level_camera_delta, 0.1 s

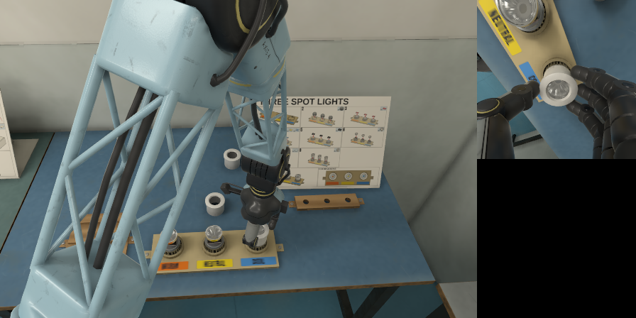R 69 783 489, 0 100 2, 38 -2 92, 54, tips 0 -37 175, 30 29 177, 0 41 178, -30 28 177. Base. Camera 873, 2 72 69, 100 -2 0

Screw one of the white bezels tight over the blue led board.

R498501500500558500485t500510498i500500500m500484497r500500500 B500500500
